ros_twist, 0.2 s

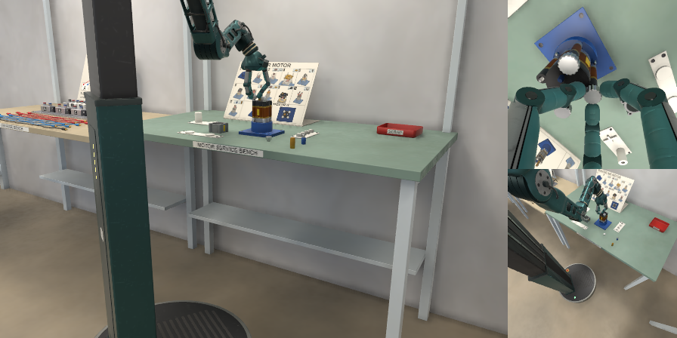R 453 306 1003, 0 1 -100, -86 50 1, 21, tips 0 -18 151, 16 10 152, -16 9 151. Base. Camera -300 -1184 1166, 43 86 -26, 89 -45 0

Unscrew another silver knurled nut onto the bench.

twist: {linear: {x: 0.002, y: 0.001, z: -0.005}, angular: {x: -0.04, y: -0.01, z: -1.56}}
gripper: {position: 0.021}
thumb: {thumb_x: 0.000, thumb_y: 0.001, thumb_z: 0.012}
index: {index_x: -0.006, index_y: -0.005, index_z: 0.006}
middle: {middle_x: -0.020, middle_y: 0.008, middle_z: 0.012}
cmd_vel: {linear: {x: 0.000, y: 0.000}, angular: {z: 0.00}}
